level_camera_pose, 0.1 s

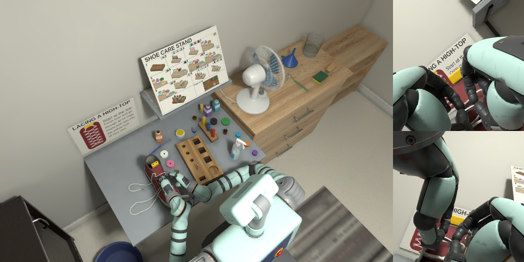R -107 1361 612, -87 45 19, -28 -79 55, 0, tips 14 32 91, 16 43 92, 5 36 54. L -120 1359 598, -25 79 56, 54 60 -60, 0, tips 14 -31 91, 16 -44 92, 6 -37 62. Base. Camera 1505, 2 83 55, 100 -3 0
R473840403413545519472421555000t500500500i500500500m500500500 L470840399475579556554560440000t500500500i500500500m500500500 B500500500

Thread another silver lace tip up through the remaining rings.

Rt500503498i500496497 Lt500500499i500501499
